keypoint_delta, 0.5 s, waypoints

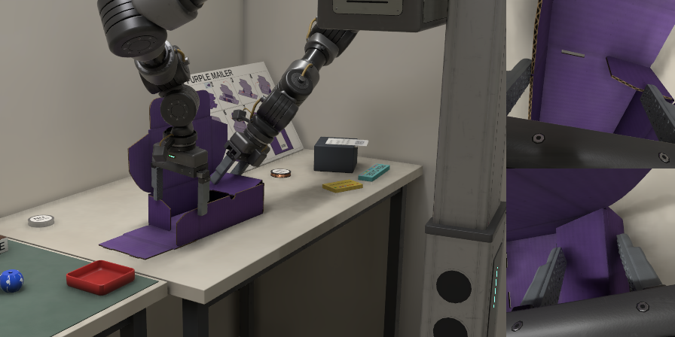R -68 472 1730, -60 80 6, 49 30 82, 53. L -150 467 1536, -3 99 11, -81 -9 57, 110. Base. Camera 540, 0 25 97, 100 0 0

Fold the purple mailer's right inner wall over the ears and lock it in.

R482518481521524541526496534 L495513502516510489509494493 B500500500
